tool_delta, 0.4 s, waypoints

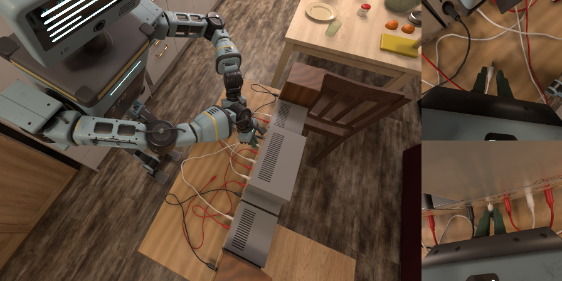R 186 800 375, 43 88 -20, -42 -1 -91, 10. L 101 807 498, 10 86 -50, -99 1 -17, 22. Base. Camera 844, -2 90 44, 100 2 0

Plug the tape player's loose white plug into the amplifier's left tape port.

R510502506502507498490 L500499501500500500500 B500500500
